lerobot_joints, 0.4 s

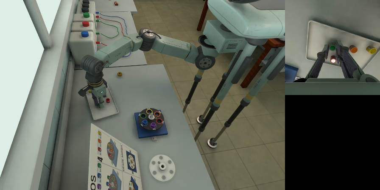R joints 17 105 -92 64 -76 95 17, 840 168 851, 0 0 -100, 50 -87 0, 21. Torso joints 550. Base. Camera 764 739 1541, -16 -65 -75, -98 18 6
{"j1.pos": 17.2, "j2.pos": 104.6, "j3.pos": -91.7, "j4.pos": 63.6, "j5.pos": -76.2, "j6.pos": 94.9, "j7.pos": 17.1, "grip.pos": 18, "t1.pos": 549.9, "forward.pos": 0.0, "left.pos": 0.0, "turn_left.pos": 0.0}

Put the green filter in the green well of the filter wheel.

{"j1.pos": 17.1, "j2.pos": 104.9, "j3.pos": -91.6, "j4.pos": 63.4, "j5.pos": -76.0, "j6.pos": 95.2, "j7.pos": 16.8, "grip.pos": 12, "t1.pos": 550.0, "forward.pos": -0.2, "left.pos": 0.0, "turn_left.pos": 0.0}
